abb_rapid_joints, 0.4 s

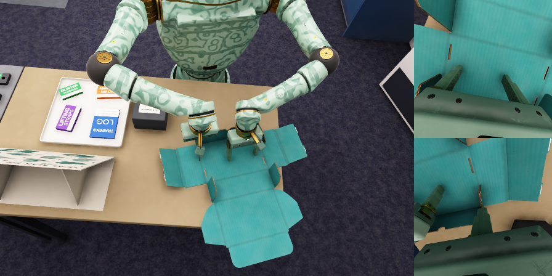R joints 113 29 -105 95 130 -96 90, 524 -123 845, -9 1 -100, 5 -100 -1, 0. L joints 103 14 -106 90 97 -85 107, 573 35 777, 27 1 -96, 4 -100 0, 90. Torso joints 198. Base. Camera 970 -242 1745, -44 15 -88, 20 98 6
T_ROB_R: MoveAbsJ [112.7,29.0,-104.9,95.1,130.1,-96.2,90.2], vmax, fine, tool0;
T_ROB_R: g_MoveTo 0.0;
T_ROB_L: MoveAbsJ [103.1,14.5,-105.5,89.5,96.6,-84.7,107.4], vmax, fine, tool0;
T_ROB_L: g_MoveTo 90.0;
Set_torso [198.1];
Set_base [0.0,0.0,0.0];

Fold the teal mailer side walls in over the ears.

T_ROB_R: MoveAbsJ [116.0,30.6,-104.8,99.4,132.3,-97.3,92.5], vmax, fine, tool0;
T_ROB_L: MoveAbsJ [102.1,14.2,-105.8,88.7,96.2,-84.1,106.6], vmax, fine, tool0;
T_ROB_L: g_MoveTo 90.3;
Set_torso [196.9];
